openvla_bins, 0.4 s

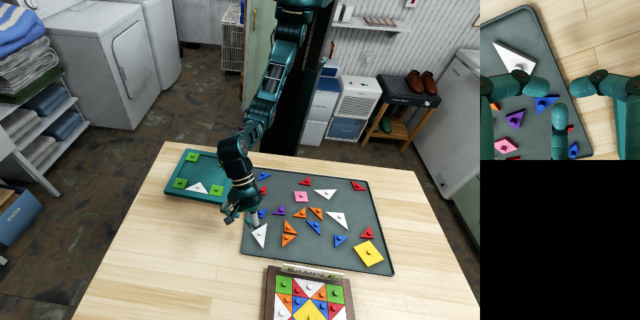R 11 176 740, -3 69 73, -53 -63 57, 24, tips 0 -21 137, 17 10 137, -18 10 137. Base. Camera 732, 4 -69 -73

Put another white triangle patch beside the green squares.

163 157 132 129 118 117 41 128 128 128 128 128 128 128 128 128 128 128 128
